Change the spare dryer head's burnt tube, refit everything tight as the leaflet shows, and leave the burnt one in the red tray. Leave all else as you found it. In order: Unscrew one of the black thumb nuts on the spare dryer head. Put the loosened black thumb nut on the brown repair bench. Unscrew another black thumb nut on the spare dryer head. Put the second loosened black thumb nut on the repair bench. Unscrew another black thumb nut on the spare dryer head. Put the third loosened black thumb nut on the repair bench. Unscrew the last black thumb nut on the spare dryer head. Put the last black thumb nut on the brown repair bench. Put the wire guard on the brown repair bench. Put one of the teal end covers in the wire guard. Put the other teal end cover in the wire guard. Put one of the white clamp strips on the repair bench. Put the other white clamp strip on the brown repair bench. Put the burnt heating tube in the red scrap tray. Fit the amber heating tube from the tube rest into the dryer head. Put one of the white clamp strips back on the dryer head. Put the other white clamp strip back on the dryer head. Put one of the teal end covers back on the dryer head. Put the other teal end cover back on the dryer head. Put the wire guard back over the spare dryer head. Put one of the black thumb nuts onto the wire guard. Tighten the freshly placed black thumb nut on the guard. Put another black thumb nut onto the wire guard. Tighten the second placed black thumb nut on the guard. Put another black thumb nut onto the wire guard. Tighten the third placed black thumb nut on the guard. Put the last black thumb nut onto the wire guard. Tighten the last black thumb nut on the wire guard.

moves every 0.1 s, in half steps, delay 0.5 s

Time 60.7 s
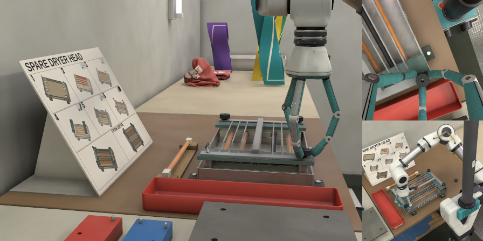C511 R561560480500600500544500410025t500481699i516509700m483509700e573458563

R502498499500360500500i489492496m513497496
R504498498501358502500t500509497i487491495m515496495
R502498499501358502500t500510497i486490494m517495494
R502498499500356500500t500509497i487491495m515497495
R502496499500356500500t500510497i485490494m517496495
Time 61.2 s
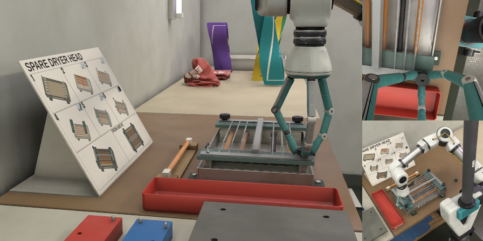C511 R561560479500600500592500461022t500482698i514509699m484507699e569465566

R502496499500356500500t500509498i487491495m515497496
R502498499500358500500t500507498i489492496m513498496
R502498499500358500500
R502498499500358500500e490532507
R502498499500356500500
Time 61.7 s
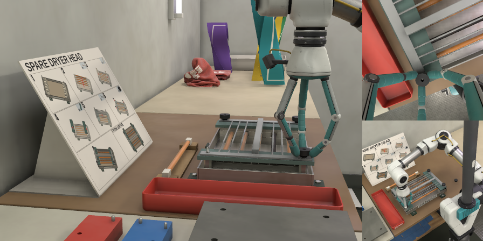C511 R561560479500600500581500559022t500482698i515508699m484507699e565475567

R502498499500356500500
R501498497500356500500
R502498499500356500500t500508498i486492495
R501498497498358501500
R504498498500358500500
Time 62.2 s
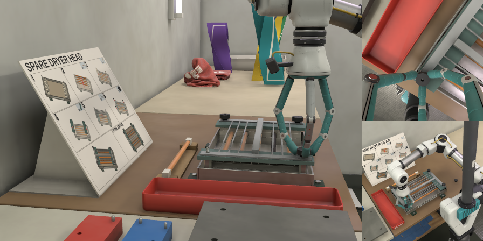C511 R561560480500600500482500598022t500482698i515508699m485508699e562482568

R502498499500358500500
R504498498500356500500
R501498497500356500500e496522500
R502498499500356500500
R503498496500356500500t500508498i485490494m514495496
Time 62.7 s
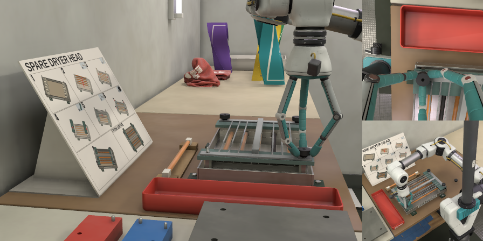C511 R561560480500600500410500544022t500483698i515508699m485508699e561489568

R503498496500364500500t500506498i487492495m512497496
R504498498500402500500t500508497i485490494m514496495
Rt500506498i487491495m513497496
hold
Rt500507498i485490494m515495495
